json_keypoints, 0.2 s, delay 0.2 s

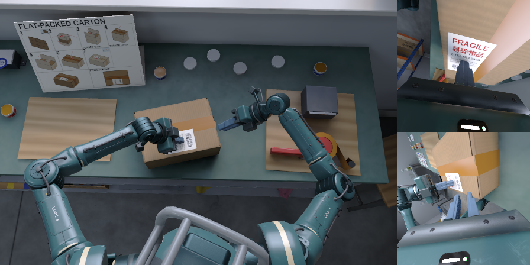R 473 -160 187, -6 77 -64, 6 -63 -77, 16. L 461 -5 130, 4 -48 -88, 100 9 0, 0. Base. Camera 122 -33 1265, 30 -4 -95, -12 -99 0
{"right": {"points": [480.1, -252.3, 263.1, 472.2, -148.7, 200.4, 474.3, -171.6, 172.7]}, "left": {"points": [455.8, 52.7, 235.6, 470.6, -4.0, 130.4, 450.7, -5.8, 130.5]}, "base": [0.0, 0.0, 0.000]}

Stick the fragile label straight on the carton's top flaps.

{"right": {"points": [484.0, -297.0, 303.8, 475.9, -193.4, 241.1, 478.0, -216.3, 213.4]}, "left": {"points": [459.0, 25.4, 244.5, 473.8, -31.5, 139.4, 453.9, -33.3, 139.5]}}
